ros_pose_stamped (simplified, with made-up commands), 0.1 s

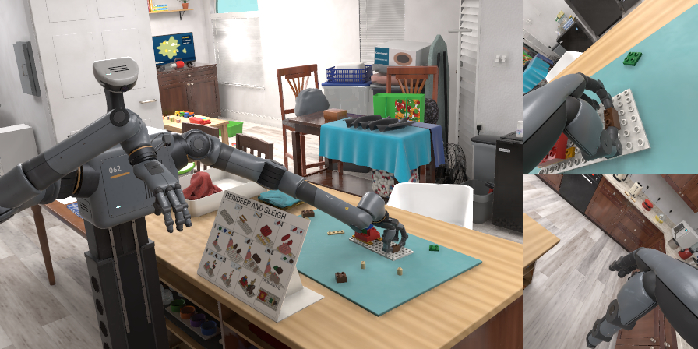R 493 -105 409, 0 0 -100, 100 0 0, 96, tips 17 -13 122, 29 106 123, 6 107 125, -18 107 121. L 479 728 23, 0 1 -100, 9 -100 -1, 14, tips 16 -25 108, 26 -66 109, 6 -44 64, -14 -42 57. Base. Camera 1560 -650 862, -76 58 -30, 63 78 -8
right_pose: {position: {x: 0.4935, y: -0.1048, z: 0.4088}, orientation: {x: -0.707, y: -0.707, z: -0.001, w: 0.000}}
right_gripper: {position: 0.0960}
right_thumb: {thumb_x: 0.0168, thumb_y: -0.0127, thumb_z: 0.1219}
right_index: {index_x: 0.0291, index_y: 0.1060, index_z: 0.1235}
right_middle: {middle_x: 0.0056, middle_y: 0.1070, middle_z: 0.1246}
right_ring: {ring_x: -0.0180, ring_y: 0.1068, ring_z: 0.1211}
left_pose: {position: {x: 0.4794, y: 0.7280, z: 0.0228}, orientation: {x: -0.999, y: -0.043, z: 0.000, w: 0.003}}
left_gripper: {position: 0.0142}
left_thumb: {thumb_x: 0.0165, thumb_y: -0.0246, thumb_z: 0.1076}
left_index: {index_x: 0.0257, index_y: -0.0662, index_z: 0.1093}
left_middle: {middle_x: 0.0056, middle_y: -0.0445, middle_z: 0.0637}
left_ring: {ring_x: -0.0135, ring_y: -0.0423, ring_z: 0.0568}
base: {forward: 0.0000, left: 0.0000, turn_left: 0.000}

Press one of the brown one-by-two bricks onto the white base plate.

right_pose: {position: {x: 0.4951, y: -0.1023, z: 0.4085}, orientation: {x: -0.707, y: -0.707, z: 0.000, w: 0.000}}
left_pose: {position: {x: 0.4794, y: 0.7279, z: 0.0168}, orientation: {x: -0.999, y: -0.043, z: 0.003, w: -0.001}}
left_gripper: {position: 0.0001}
left_thumb: {thumb_x: 0.0190, thumb_y: -0.0365, thumb_z: 0.1037}
left_index: {index_x: 0.0247, index_y: -0.0531, index_z: 0.1030}
left_middle: {middle_x: 0.0056, middle_y: -0.0445, middle_z: 0.0636}
left_ring: {ring_x: -0.0133, ring_y: -0.0415, ring_z: 0.0573}
